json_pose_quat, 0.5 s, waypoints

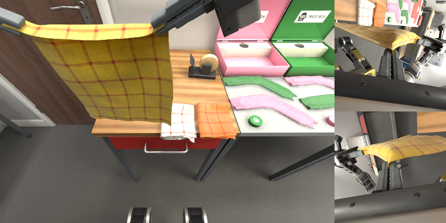R 356 8 1157, 9 84 -53, 7 -54 -84, 2. L 354 230 1157, 11 -84 -53, -5 -54 84, 2. Base. Head 0 52. Camera 115 0 1250, 62 0 -79, 0 -100 0
{"right": {"position": [0.356, 0.008, 1.157], "rotation": [0.480, -0.876, -0.006, -0.058], "gripper": 0.002}, "left": {"position": [0.354, 0.230, 1.157], "rotation": [0.481, 0.875, 0.003, 0.061], "gripper": 0.002}, "base": [0.000, 0.000, 0.000], "head": [0.000, 0.908]}

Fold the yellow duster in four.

{"right": {"position": [0.329, 0.026, 1.139], "rotation": [0.477, -0.878, -0.003, -0.034], "gripper": 0.003}, "left": {"position": [0.328, 0.247, 1.139], "rotation": [0.479, 0.877, 0.005, 0.039], "gripper": 0.003}}
